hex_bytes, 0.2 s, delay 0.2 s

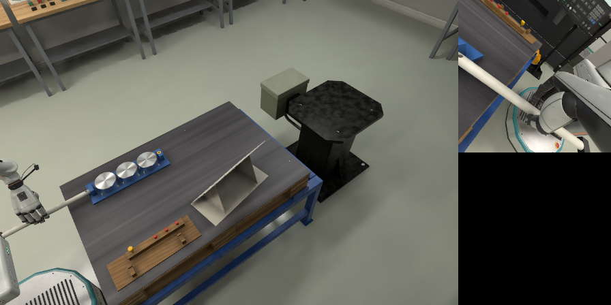R -1029 1348 766, -2 100 -2, 60 -1 -80, 20, tips 22 46 176, 30 87 178, 5 86 178, -18 86 172, -39 84 155. Base. Camera 1543, -4 76 65, 100 5 0

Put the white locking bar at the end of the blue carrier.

90A8057F2800800800F6A800800800800800800800800800800800800800800800800800800
